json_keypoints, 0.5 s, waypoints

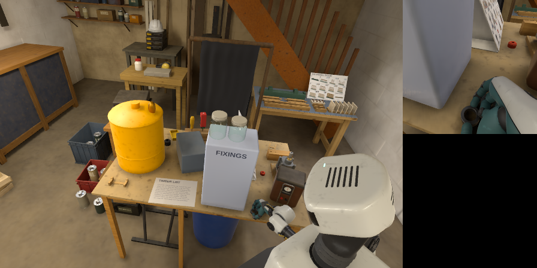R 421 -315 -2, 34 43 -84, 78 -62 1, 16, tips 17 24 106, 17 66 107, 6 44 72, -10 40 65, -21 39 58. Base. Camera -62 356 1038, 69 -44 -57, -50 -86 5
{"arm": {"points": [379.8, -366.0, 98.8, 407.3, -304.0, -1.7, 435.1, -326.1, -1.5], "thumb": [17.0, 24.4, 106.3], "index": [17.4, 66.2, 107.4], "middle": [6.2, 43.6, 72.3], "ring": [-9.8, 40.1, 64.6], "little": [-21.3, 39.2, 58.4]}, "base": [0.0, 0.0, 0.000]}

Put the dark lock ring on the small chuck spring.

{"arm": {"points": [381.6, -366.4, 116.2, 413.7, -308.8, 15.4, 429.7, -321.6, 15.3], "thumb": [16.7, 29.5, 104.1], "index": [18.2, 59.1, 104.6], "middle": [6.2, 43.6, 66.5], "ring": [-9.7, 40.1, 58.7], "little": [-20.7, 39.7, 53.7]}, "base": [0.4, 0.4, -0.001]}
